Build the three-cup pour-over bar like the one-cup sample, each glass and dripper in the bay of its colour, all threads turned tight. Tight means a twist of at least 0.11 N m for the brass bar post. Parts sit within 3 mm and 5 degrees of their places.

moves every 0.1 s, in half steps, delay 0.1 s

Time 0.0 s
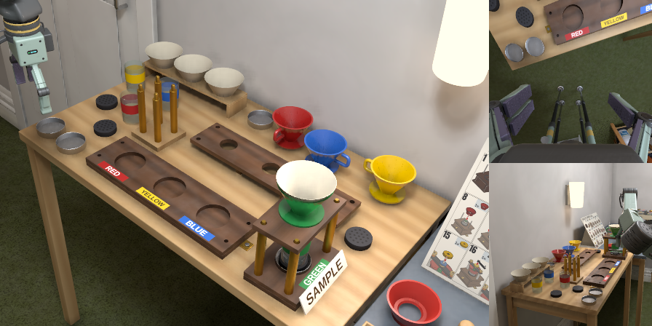C539 R407668496500600500553500415120e329638529

hold
R500494500
R500482500e500482500
R500470500e500468500
R500468500e498466501
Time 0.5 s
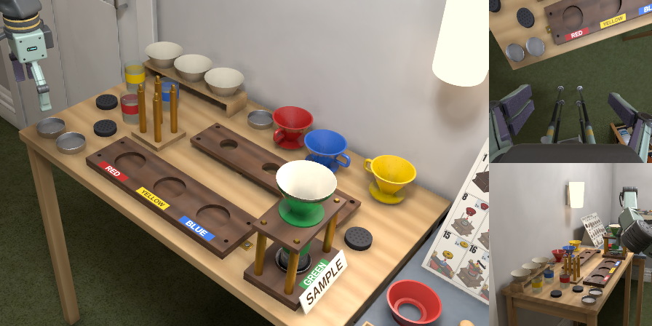C539 R407665496500600500553500415120e329637529

R500480500e500478500
hold
hold
hold
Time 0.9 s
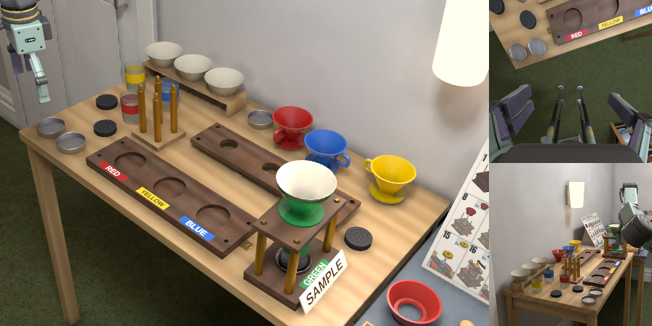C539 R407661496500600500553500415120e329632529

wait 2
B502497502
B506492504
B511487507
R502502499 B516482510
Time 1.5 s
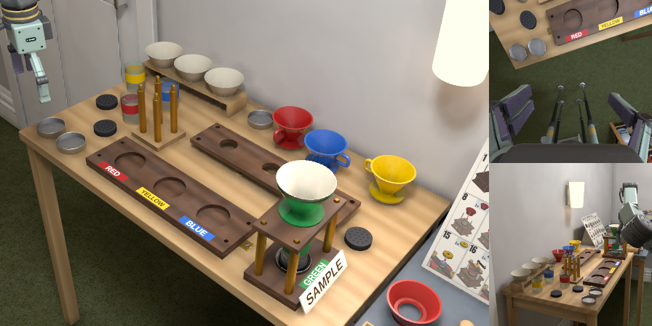C539 R407661496500600500553500415120e330632529

B520477513
B524472516
B528468519
B531465520
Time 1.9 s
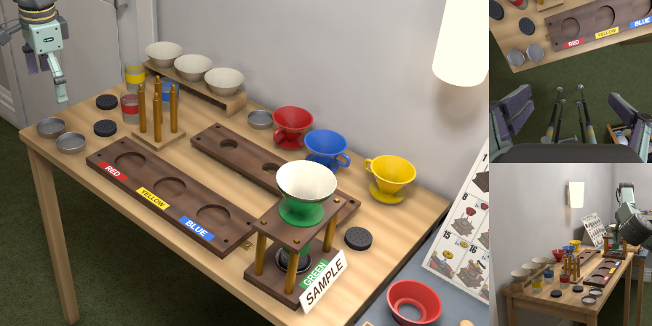C539 R416661497500600500556500417120e337632527

B533462522
B535460523
B537458525
B539456526
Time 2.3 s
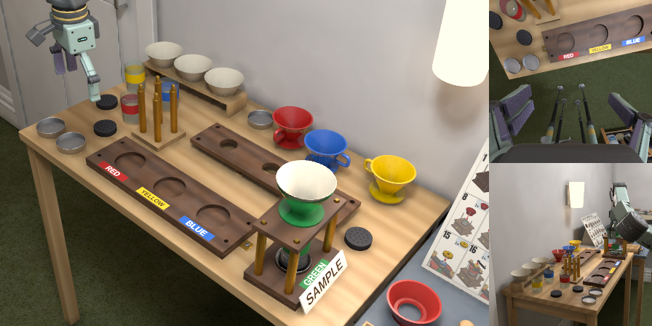C539 R431662499500600500561500421120e350632525

B540455526
B540455526
B538456525
B537457525
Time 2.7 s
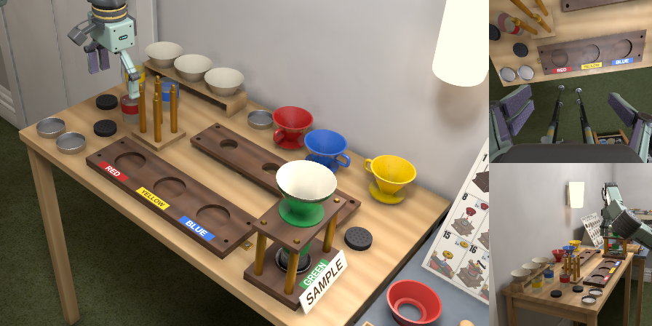C539 R446662503500600500566500425120e365632522

B537458524
B535461523
B532464521
B528467519
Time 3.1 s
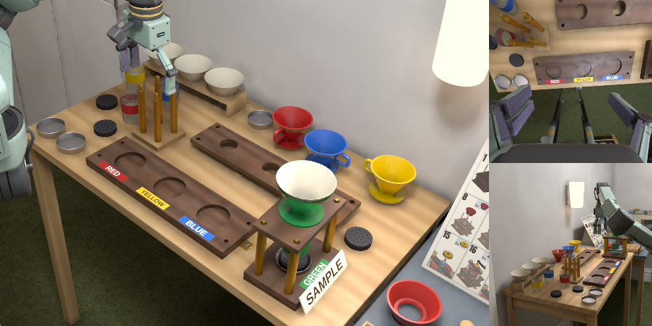C539 R464662508500600500572500431120e380632521

B524471516
B521476514
B517480512
B513485509
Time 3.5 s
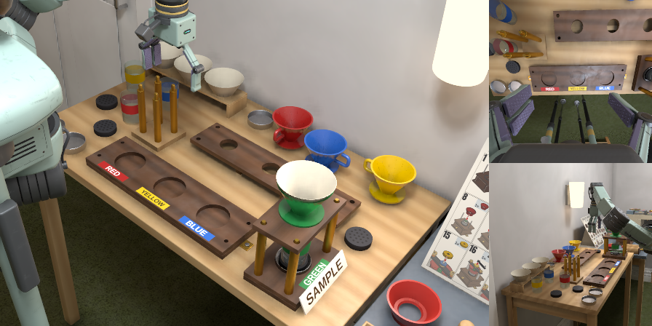C539 R475662512500600500575500434120e391632521

B508490505
B504496502
hold
hold
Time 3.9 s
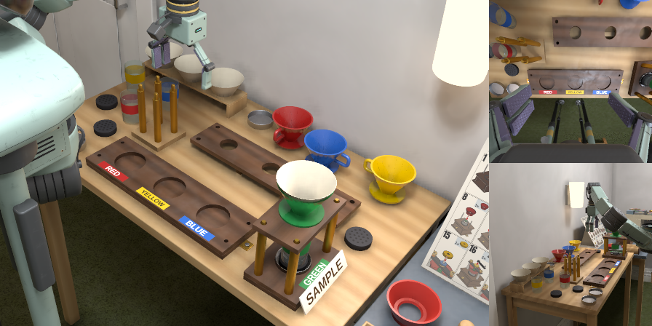C539 R479662514500600500576500436120e394632521

hold
hold
R507508511500496500467
R517516522500492500500
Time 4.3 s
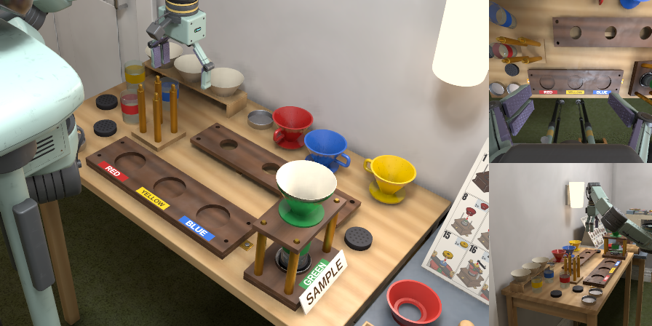C539 R479662514500600500576500436120e394632522

R532530541500484500500
R546544556500476500500
R554552570500470500500
R558556575500470500500
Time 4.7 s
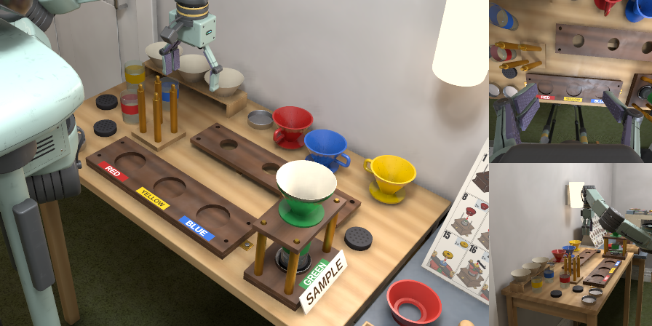C539 R484667521500600500583500444102e399633524

R558558575502468499500e546512516
R560558577502468499500e550512515
R560556577501468498500
R560556577501468498500
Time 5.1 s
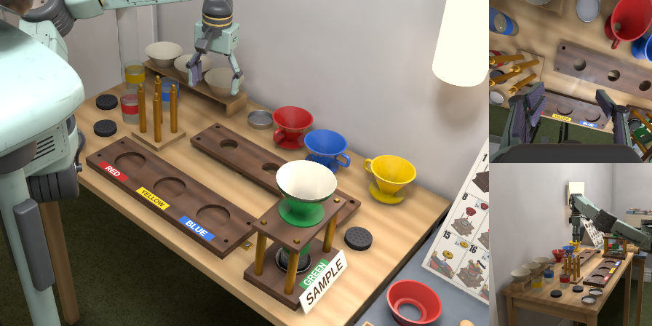C539 R496679537499600499593501464087e409636528

R558558577504468499500
R560558577504468499500
R560558577502468499500
R558558575501470498500
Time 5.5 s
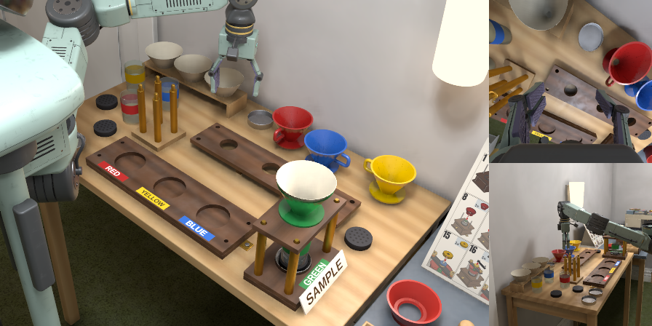C539 R509691552499600499599501485087e422642531

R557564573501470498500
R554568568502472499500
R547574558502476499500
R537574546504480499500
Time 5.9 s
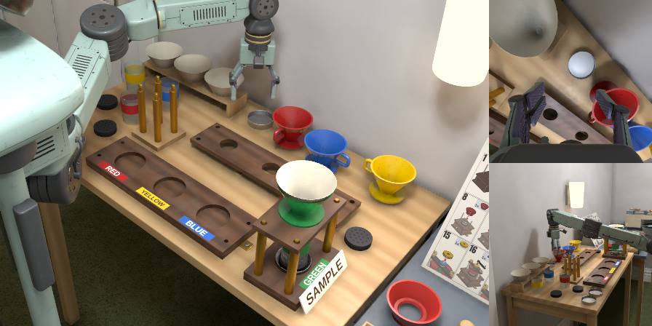C539 R520704567499600499600501506087e438650533

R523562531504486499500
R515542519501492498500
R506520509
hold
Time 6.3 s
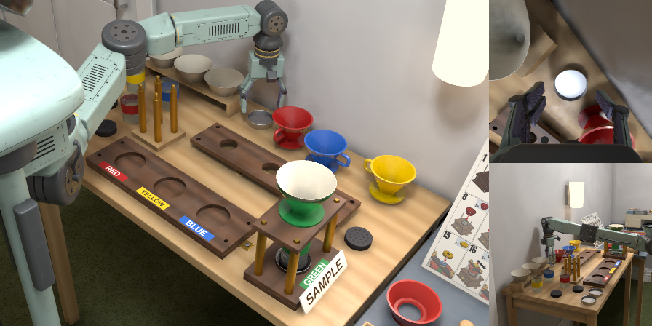C539 R526716574500600500599500517087e446658533

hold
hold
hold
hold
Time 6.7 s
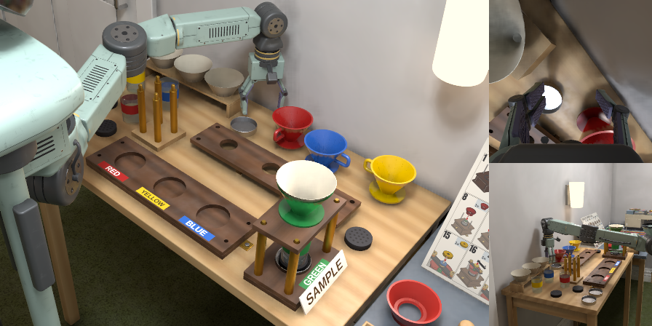C539 R526717575500600500599500517087e446658533

hold
R497494497500504500500
R492486494500508500500
R484472488500516500500
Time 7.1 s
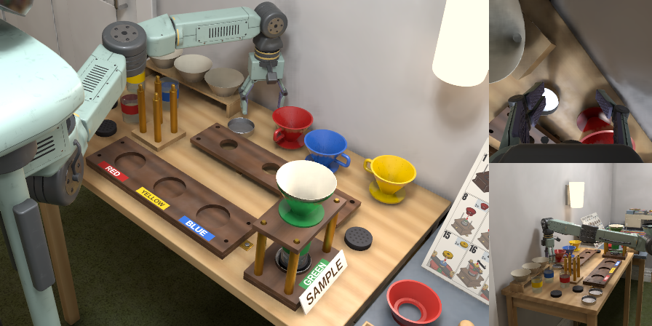C539 R526717574500600500599500516087e445658533

R478464481500524500500
R471466477500532500500
R470476475500534500500
R468494475501534502500
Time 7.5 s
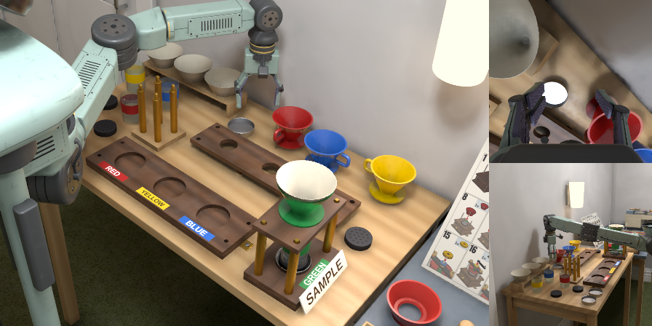C539 R522710571501600500600499500087e439654534

R470512475499534502500
R471528477498532501500
R475538478498528501500
R481534484500522500500
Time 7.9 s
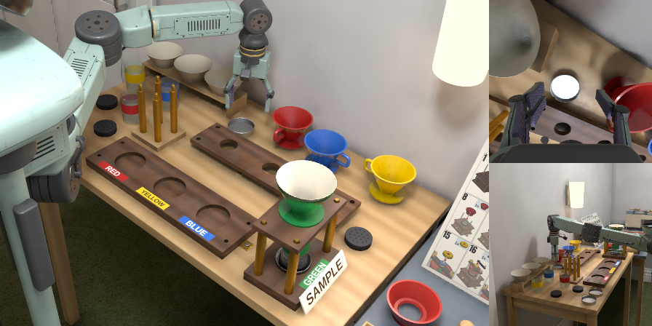C539 R515712566500600500597500476087e430654535

R489522491500514500500
R495510495
hold
hold
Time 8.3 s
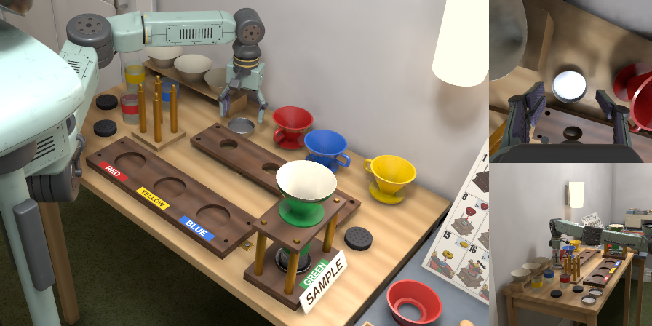C539 R513717564500600500594500466087e426656536

hold
R498514501
R498528501
R498536501
R500530500
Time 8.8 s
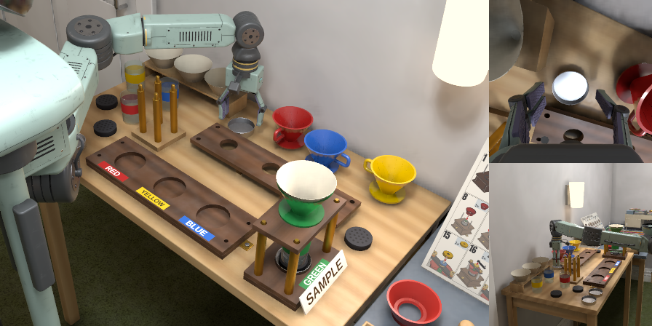C539 R512720563500600500594500466087e426658536

R500518500
R500508500
hold
R500500500500500500479
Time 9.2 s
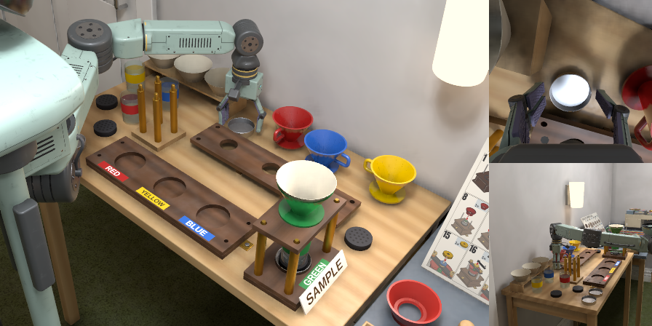C539 R512724564500600500594500466087e426660536

hold
hold
hold
hold
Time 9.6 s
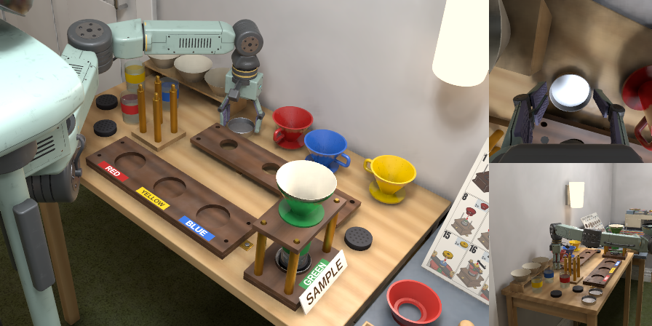C539 R512724563500600500594500466075e426660536

hold
hold
hold
R500484500
R499468496
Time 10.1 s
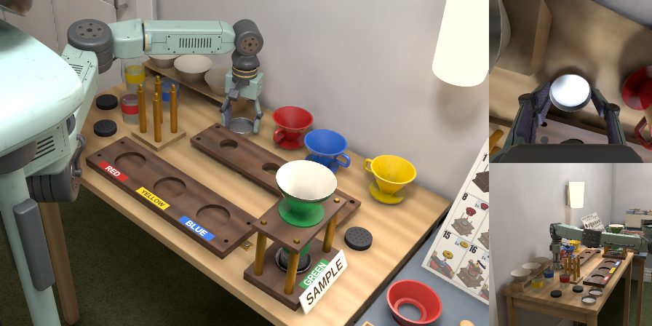C539 R512724563500600500594500466071e426660536

R496444485
R493434467
R492444440
R486466412
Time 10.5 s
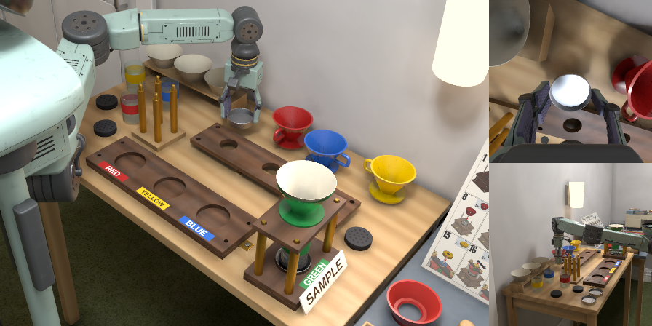C539 R511712559500600501594500466071e424655535

R482486395e469472492
R481494385e471474491
R482500382e477478492
R482502382
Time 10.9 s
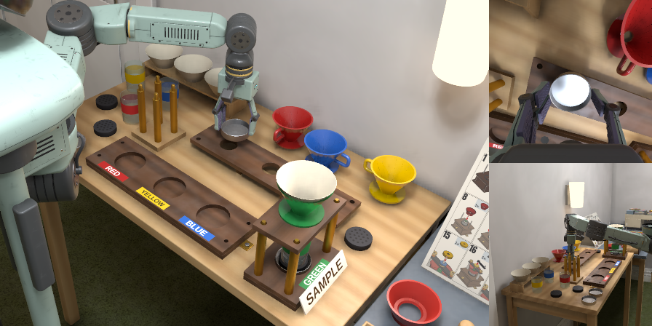C539 R508709540500600501594500466071e418648534

R480500383
R480500383
R482502382e506516507
R482506382e517524510
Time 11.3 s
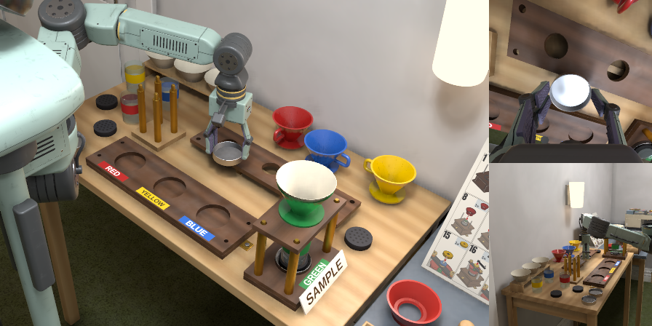C539 R504709516500600501594500466071e415644532

R482508382e524506504
R483508384
R483512386
R484514397e546506502
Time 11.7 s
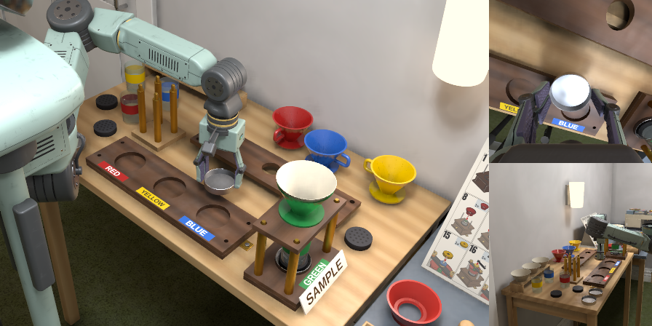C539 R501711493500600501594500466071e420645533

R488514425e544530509
R493514450e532530510
R498508476
hold
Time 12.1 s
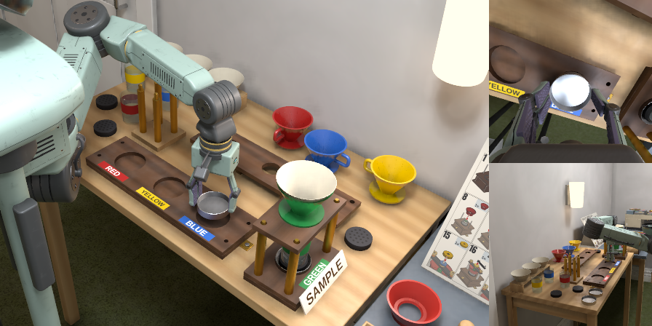C539 R498714475500600500594500466071e428648533

hold
hold
R500512500
R500522500
R500526500
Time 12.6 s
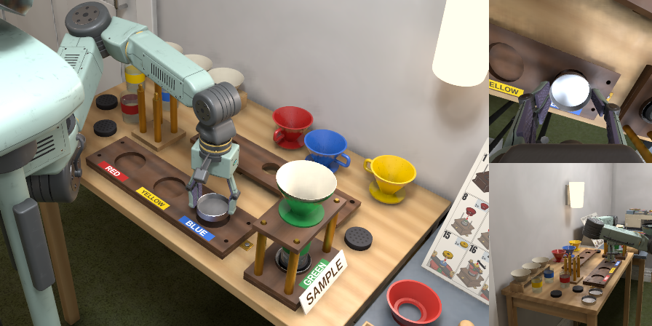C539 R498715475500600500594500466071e429649534

R501522502
R500520500
R500516500
R500510500
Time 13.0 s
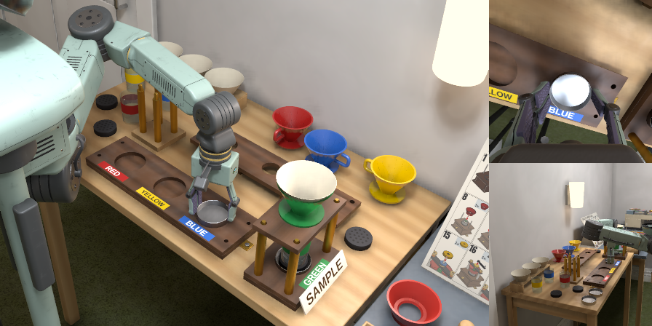C539 R498720475500600500594500466071e430651534

hold
hold
R500502500500500500510
hold
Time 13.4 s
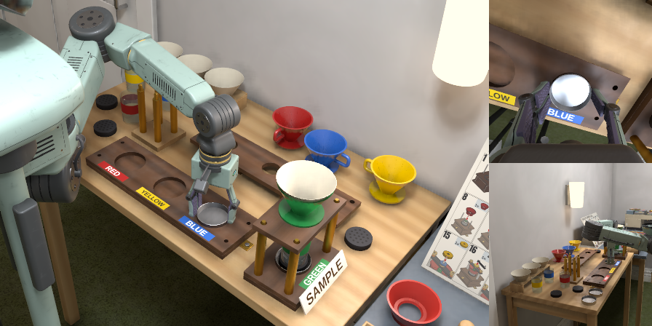C539 R498721475500600500594500466071e430651534

hold
hold
hold
hold
R500492500
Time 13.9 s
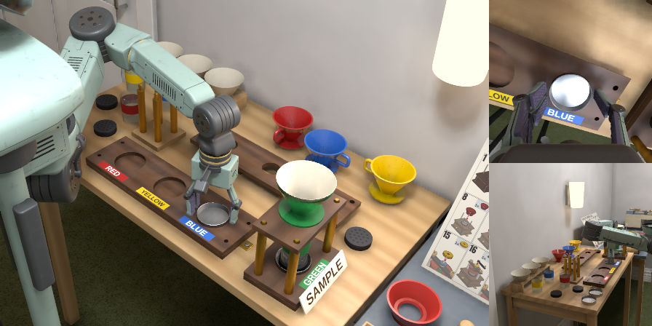C539 R498721475500600500594500466081e430651534

R502478501
R509458504500498500500
R521438509500494500500
R542430516500488500493
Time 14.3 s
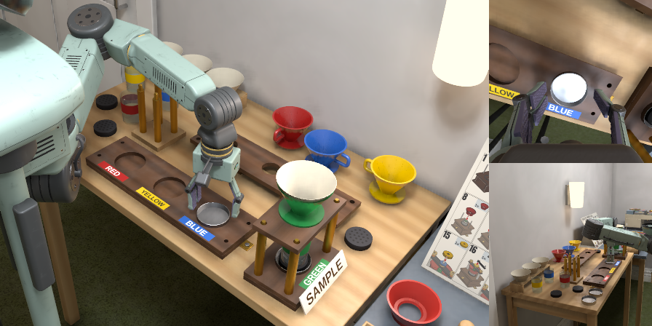C539 R499715476500600500594500467081e430650534

R565436526500480500500
R585442529500474500500
R595446528500472500500e570504489
R597448521500472500500e577506485
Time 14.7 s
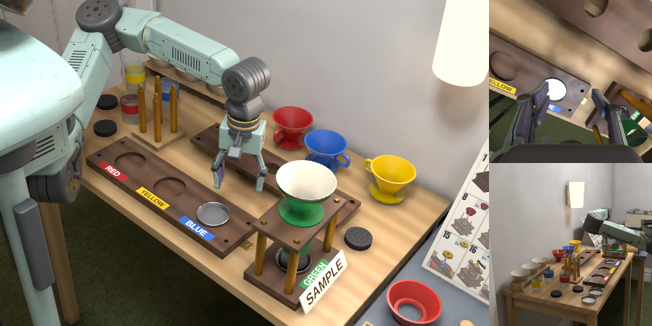C539 R513702481500600500598500481074e436644531

R600450516500470500500e580490474
R597448507502468499500e575472465
R599446498501468498500e578470458
R599448492501468498500
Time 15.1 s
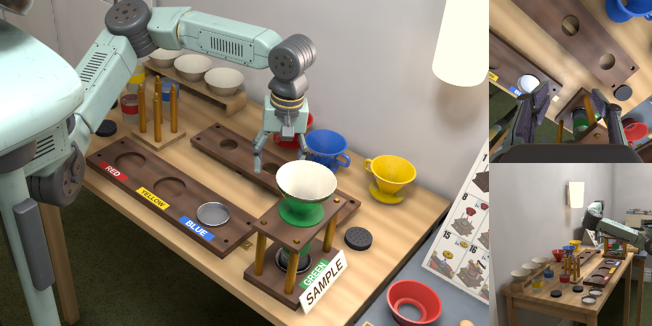C539 R531692483499600499600501500074e452642526

R600450485501468498500
R601462474502468499500
R602478464502468499500
R602498456501468498500
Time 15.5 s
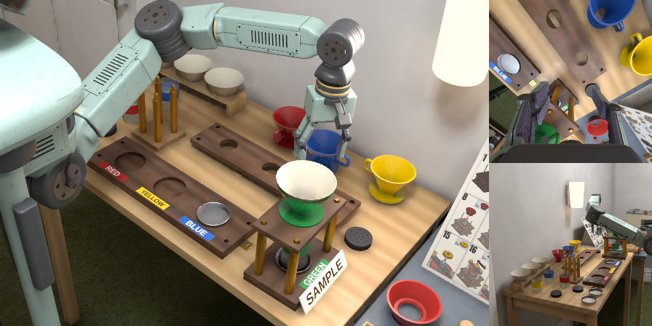C539 R554682479499600499597501525074e469637515

R596514451501468498500
R584536452501472498500
R566558459501478498500
R544580471501486498500
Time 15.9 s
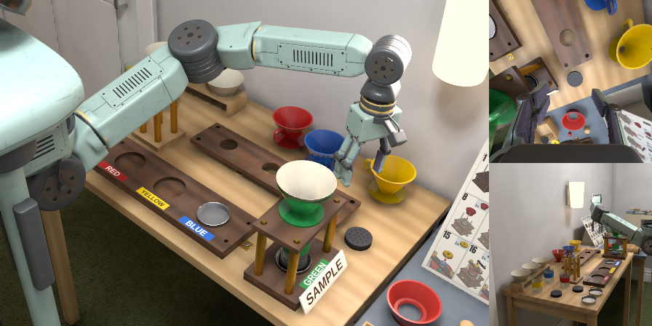C539 R572686470499600500589501545074e487640500

R524600483501492498500
R511608493
R503608497499498498500
R500588500
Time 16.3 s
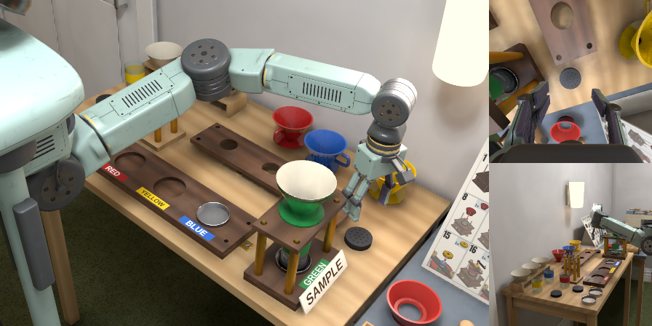C539 R577706467500600500587500549074e492648498

R500560500
R500532500
R500514500
hold
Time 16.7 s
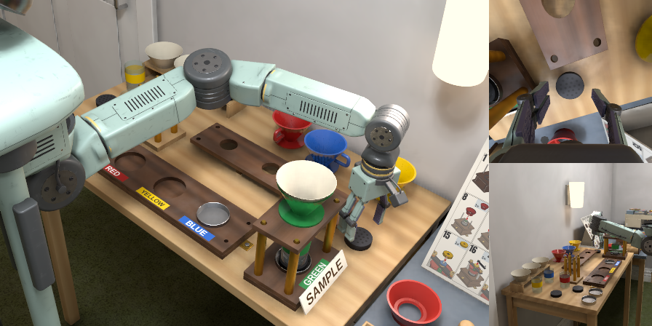C539 R577717466500600500587500550074e493655500

hold
hold
R498512501
R498526499
R498532501
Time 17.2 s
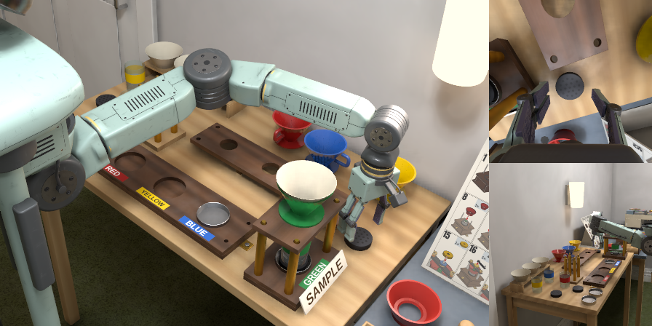C539 R577717467500600500587500550074e493655501

R500528500
R500518500
hold
hold
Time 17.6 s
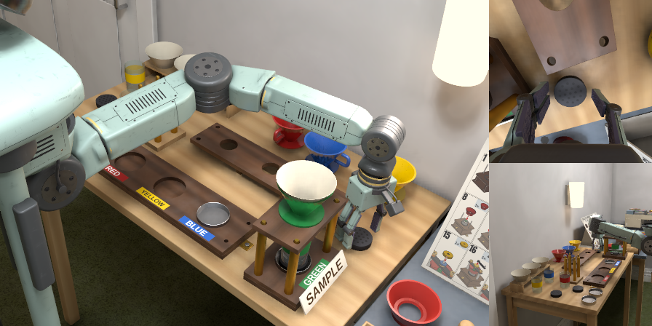C539 R576723467500600500587500550074e493658501

R500500500500500500479
R500500500
hold
hold
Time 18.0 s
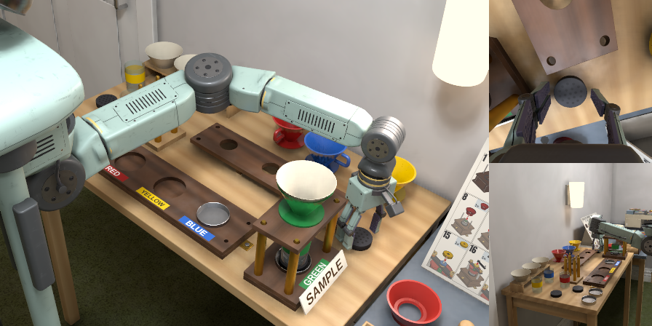C539 R577723467500600500587500550068e493658501

hold
hold
hold
hold
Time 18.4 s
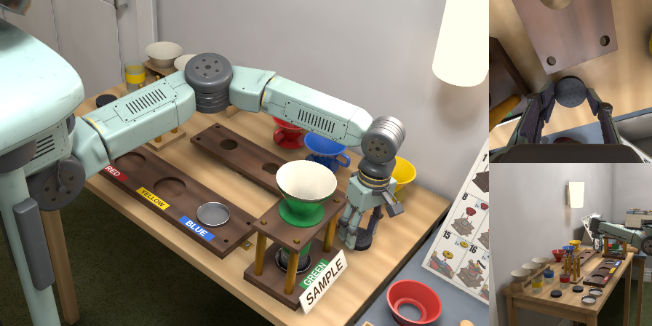C539 R576723467500600500587500550056e493658501

R500486500
R497468505
R492444515
R483436528
R466446551
